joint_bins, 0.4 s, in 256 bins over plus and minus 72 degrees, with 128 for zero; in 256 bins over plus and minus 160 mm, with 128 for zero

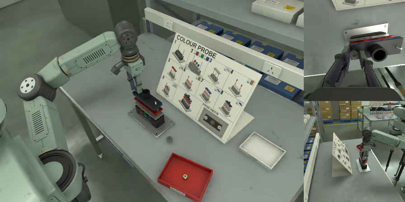R joints -77 103 72 99 73 105 164, 658 212 160, 0 0 -100, -18 -98 0, 23. Torso joints 588. Base. Camera 267 -413 820, 41 56 -72, 73 -67 -11

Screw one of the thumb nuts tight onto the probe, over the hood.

128 128 128 128 128 128 128 71 128 128 128 128
